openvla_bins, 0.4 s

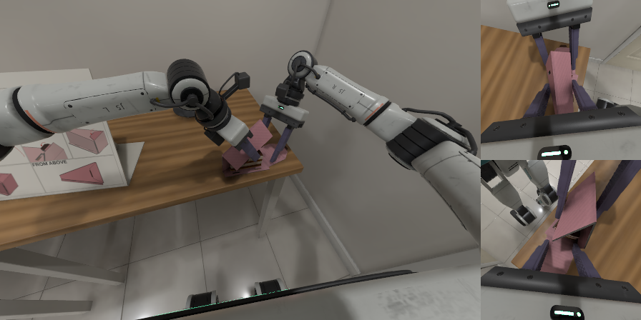R 82 -24 535, -30 83 47, -72 -52 46, 61. L 22 -27 479, 41 37 83, 63 55 -55, 56. Base. Head -9 49. Camera 402, 0 -66 -75

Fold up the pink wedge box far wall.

129 122 123 127 128 128 120 127 127 128 129 127 128 109 128 128 128 128 128
